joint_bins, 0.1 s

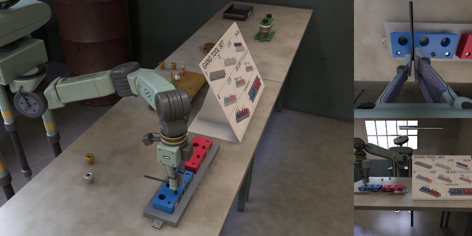R joints -20 105 80 64 80 104 133, 827 -146 92, 1 -1 -100, -1 100 -1, 3. Torso joints 571. Base. Camera 1118 -764 767, -34 75 -56, 91 41 -1

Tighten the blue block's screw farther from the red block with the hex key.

129 129 128 127 128 129 127 0 128 128 128 128
